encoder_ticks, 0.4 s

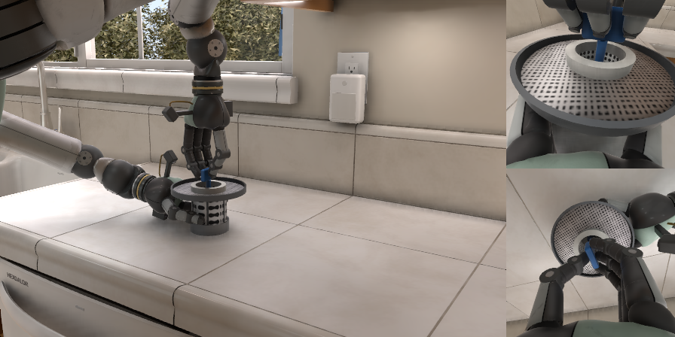R joints 110 0 -115 74 -71 26 79, 577 21 125, 0 0 -100, 8 100 0, 6, tips 0 -9 143, 23 8 145, 0 14 146, -23 12 146. L joints 53 47 -85 91 -5 26 144, 582 28 34, 27 -94 -21, -96 -28 0, 65, tips 0 47 145, 23 -35 147, 0 -36 147, -23 -40 147. Torso joints 823. Base. Camera -108 -717 357, 72 65 -22, 67 -74 0
3305,2047,738,2890,1236,2348,2943,6,0,-9,143,23,8,145,0,14,146,-23,12,146,2649,2588,1080,3086,1990,2347,3690,65,0,47,145,23,-35,147,0,-36,147,-23,-40,147,823,0,0,2048

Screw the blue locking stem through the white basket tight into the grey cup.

3305,2042,739,2886,1234,2353,3536,0,0,6,135,23,3,143,0,1,141,-23,2,142,2649,2588,1081,3085,1990,2348,3693,51,0,23,142,23,-21,143,0,-23,144,-23,-26,145,822,0,0,2048
